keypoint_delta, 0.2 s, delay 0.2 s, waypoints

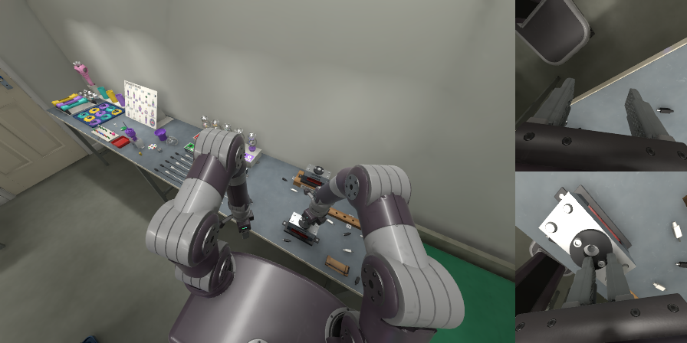R 236 740 328, 0 100 -1, 88 1 47, 18. L -63 738 308, 0 100 0, -31 0 95, 70. Base. Camera 867, 0 76 65, 100 0 0

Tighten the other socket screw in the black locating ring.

R500495501507500490493500509 L500500500501500501499500500 B500500500
